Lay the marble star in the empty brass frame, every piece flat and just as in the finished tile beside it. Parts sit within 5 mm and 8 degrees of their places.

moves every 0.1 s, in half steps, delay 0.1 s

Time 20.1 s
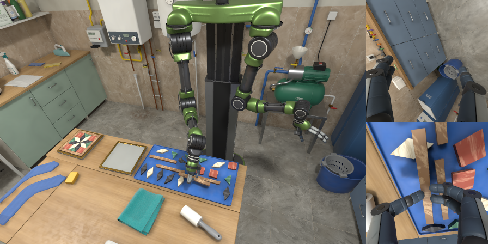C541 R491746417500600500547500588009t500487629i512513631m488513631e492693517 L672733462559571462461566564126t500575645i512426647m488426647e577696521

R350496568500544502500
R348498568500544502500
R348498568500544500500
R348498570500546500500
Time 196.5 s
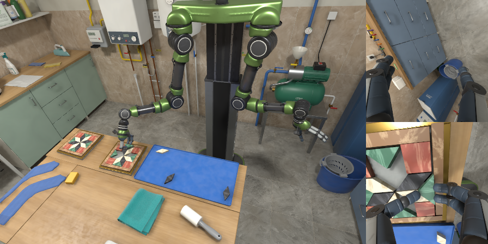C541 R385749487500600500530500595023t500480629i512519631m488519631e470696539 L672733462559571461461566564126t500575645i512426647m488426647e577696521

R504500500
R504500500500498500500
R502506500
R502510502
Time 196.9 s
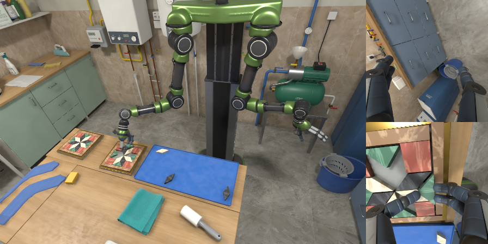C541 R386750487500600500530500595023t500480629i512519631m488519631e470696539 L672733462559571461461566564126t500575645i512426647m488426647e577696521

R502514502
R502514502
hold
R500504502
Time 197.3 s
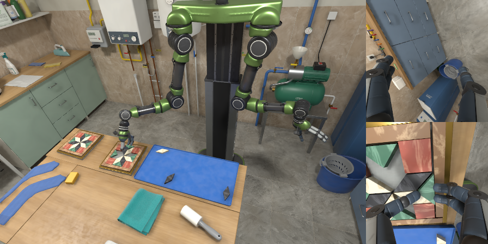C541 R386752487500600500529500596023t500480629i512519631m488519631e470696539 L672733462559571461461566564126t500575645i512426647m488426647e577696521

hold
hold
hold
R502496502t500506497i500495498m500495498
R502492502t500502499i500498499m500498499
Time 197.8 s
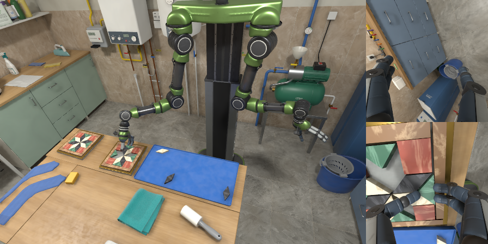C541 R386753487500600500529500596023t500480629i512519631m488519631e470696539 L672733462559571461461566564126t500575645i512426647m488426647e577696521

R502486502t500499500i500501500m500501500
R504480500t500498500i500502500m500502500
R514476493500498500500t500496500i500504500m500504500
R529476484500492500500t500494500i500507500m500507500
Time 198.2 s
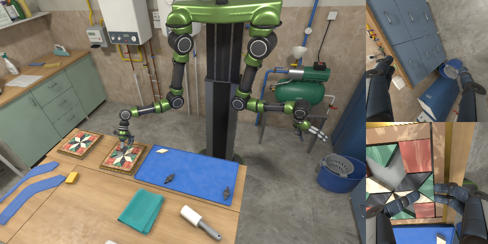C541 R386750487500600500529500596025t500478629i512520631m488520631e470696539 L672733462559571461461566564126t500575645i512426647m488426647e577696521

R556476468500484500500
R579476453500476500500
R608482439500470500500
R625486428500464500500
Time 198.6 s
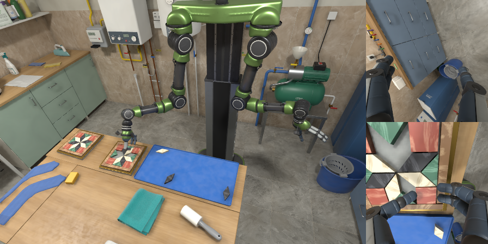C541 R397746480500600500518500598036t500473629i512526631m488526631e476697539 L672733462559571461461566564126t500575645i512426647m488426647e577696521

R639494421498462498500
R643496416498460498500
R643498416498458498500
R643500416500458498500
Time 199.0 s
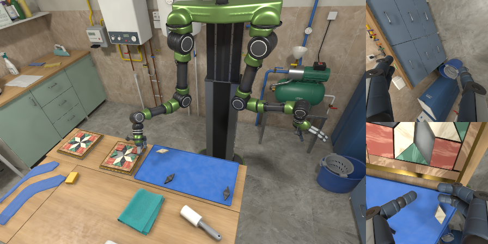C541 R417746468500600500499500600037t500473629i512527631m488527631e482697541 L672733462559571462461566564126t500575645i512426647m488426647e577696521

R643498416500458498500
R645500416500460498500
R645498416498458498500
R645498414498458498500
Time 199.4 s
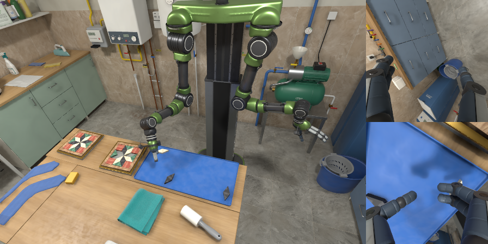C541 R440746454500600501475499597037t500473629i512527631m488527631e485698542 L672733462559571462461566564126t500575645i512426647m488426647e577696521

R643498414498458498500
R643500414500460498500
R643498414500460498500
R643498414500460498500
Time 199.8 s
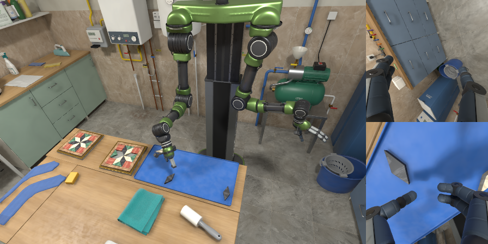C541 R464746440500600500453499588037t500473629i512527631m488527631e485697538 L672733462559571462461566564126t500575645i512426647m488426647e577696521

R643498414498458498500
R643498414498458498500
R643498416498458498500
R643498416498458500500
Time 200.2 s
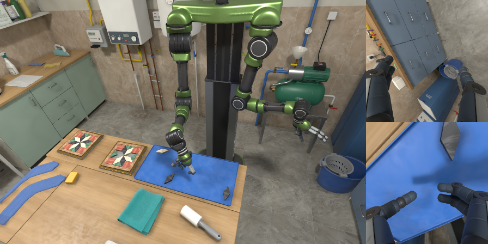C541 R487746426500600500434499575037t500473629i512527631m488527631e485696526 L672733462559571462461566564126t500575645i512426647m488426647e577696521

R643498414498458500500
R643498414498460498500
R643498414500460498500
R641502418500460498500
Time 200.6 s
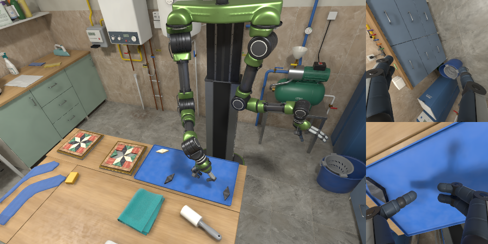C541 R511746412499600500418499557037t500473629i512527631m488527631e490691510 L672733462559571462461566564126t500575645i512426647m488426647e577696521

R627510425500462498500
R610522437498468498500
R581526453498476498500
R556526468498484498500
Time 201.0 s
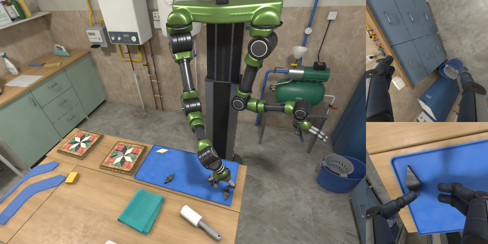C541 R533749398500600500407500538037t500473629i512527631m488527631e500677488 L673734462559571462461566564126t500575645i512426647m488426647e577696521

R531522484
R514518495
R502512500
hold
